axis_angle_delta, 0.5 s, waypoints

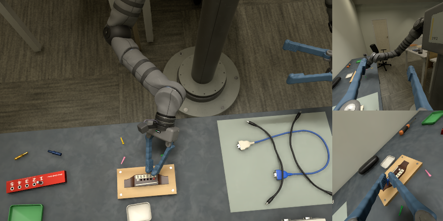R 701 -307 78, 81 -27 -52, -49 -81 -34, 6. L 442 103 295, -20 -98 -7, -93 21 -29, 124. Camera 815 -258 1001, -33 0 -95, 5 100 -1

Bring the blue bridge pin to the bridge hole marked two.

right position: 0.7 0.0 0.8; rotation: -0.80 -0.33 0.51 29.3; gripper: 0.2
